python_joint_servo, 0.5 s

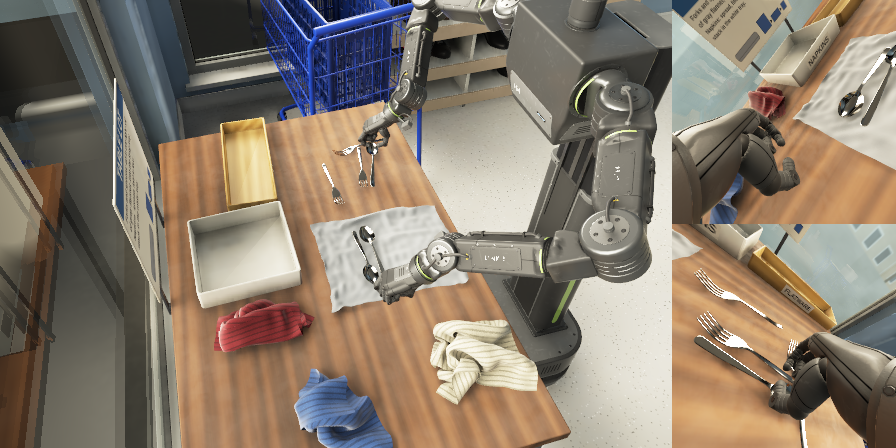R joints 55 71 -101 124 11 -64 102, 403 -294 853, 0 0 -100, 95 -32 0, 8, tips 14 25 90, 15 54 91, 6 36 62, -9 33 56, -18 33 50. L joints 79 62 -109 103 48 -32 46, 525 264 902, 0 0 -100, -94 33 0, 10, tips 14 -24 91, 15 -55 92, 5 -37 62, -8 -34 55, -17 -33 49. Torso joints 797. Base. Camera 789 919 1906, -14 -66 -74, -97 24 -3
right.servo_j([0.963, 1.231, -1.754, 2.161, 0.197, -1.115, 1.778])
right.gripper.move(0.008)
right.move_thumb(0.014, 0.025, 0.090)
right.move_index(0.015, 0.054, 0.091)
right.move_middle(0.006, 0.036, 0.062)
right.move_ring(-0.009, 0.033, 0.056)
right.move_little(-0.018, 0.033, 0.050)
left.servo_j([1.380, 1.086, -1.907, 1.800, 0.838, -0.562, 0.803])
left.gripper.move(0.010)
left.move_thumb(0.014, -0.024, 0.091)
left.move_index(0.015, -0.055, 0.092)
left.move_middle(0.005, -0.037, 0.062)
left.move_ring(-0.008, -0.034, 0.055)
left.move_little(-0.017, -0.033, 0.049)
torso.move(0.797)
base.move(0.000, 0.000, 0.000)

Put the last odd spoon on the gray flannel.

right.servo_j([0.931, 1.203, -1.765, 2.098, 0.153, -1.056, 1.779])
right.move_index(0.014, 0.054, 0.091)
right.move_middle(0.005, 0.036, 0.062)
right.move_ring(-0.009, 0.034, 0.055)
left.gripper.move(0.009)
left.move_thumb(0.014, -0.023, 0.091)
left.move_little(-0.017, -0.033, 0.050)
